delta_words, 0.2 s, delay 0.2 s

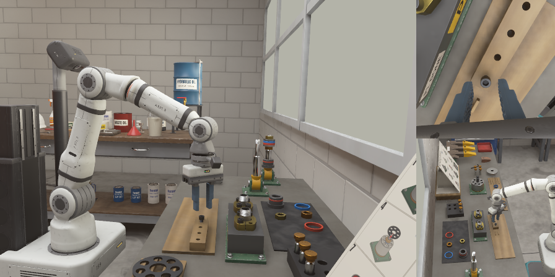R -9 314 908, 1 100 0, -87 1 -48, 32. Base. Camera 397, 0 13 99, 100 -2 0

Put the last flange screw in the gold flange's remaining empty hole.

R down 5 tipaway 0 B500500500
